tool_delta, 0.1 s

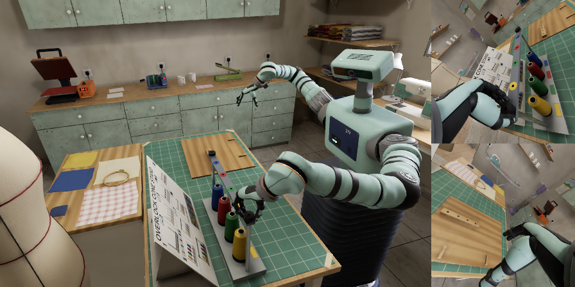R 151 466 1267, 0 100 0, -97 0 24, 81, tips 13 -10 103, 18 89 104, 3 90 105. L 69 488 490, 0 100 0, 85 0 -53, 23, tips 12 -21 105, 20 -56 105, 5 -57 105. Base. Camera 1607, -2 48 88, 100 4 0

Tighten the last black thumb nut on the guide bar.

R500499500 L501501500500500449504t501502500i500498500m500497500 B500500500
